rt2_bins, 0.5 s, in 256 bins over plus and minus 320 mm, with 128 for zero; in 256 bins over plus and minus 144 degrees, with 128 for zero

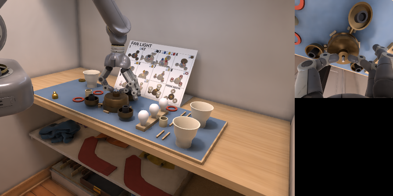R 529 155 91, -5 -6 -100, 68 -74 1, 23, tips 0 -25 158, 30 94 176, 0 21 161, -30 95 177. Base. Camera 77 -646 440, 57 73 -38, 80 -60 6

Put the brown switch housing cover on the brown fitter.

0 128 129 133 128 128 129 209 128 123 130 128 128 128 128 135 131 128 128 128 128 128 128
